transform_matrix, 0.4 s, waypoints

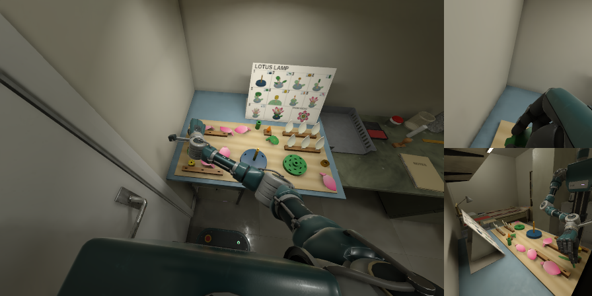R 600 229 80, 43 44 -78, 89 -11 43, 4, tips 15 33 125, 16 60 125, 6 44 66, -10 42 59, -21 40 53. Base. Head 7 58. Camera 123 8 684, 53 6 -85, 11 -99 0
matrix: -0.104 0.895 0.434 0.600 0.889 -0.112 0.445 0.229 0.447 0.432 -0.784 0.080; gripper: 0.004; thumb: 0.015 0.033 0.125; index: 0.016 0.060 0.125; middle: 0.006 0.044 0.066; ring: -0.010 0.042 0.059; little: -0.021 0.040 0.053
base: 0.000 0.000 0.000
head: 0.114 1.008

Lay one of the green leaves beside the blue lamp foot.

matrix: -0.156 0.932 0.327 0.585 0.933 0.030 0.359 0.177 0.325 0.361 -0.874 0.200; gripper: 0.000; thumb: 0.016 0.045 0.120; index: 0.017 0.049 0.122; middle: 0.006 0.045 0.064; ring: -0.011 0.043 0.056; little: -0.021 0.041 0.052
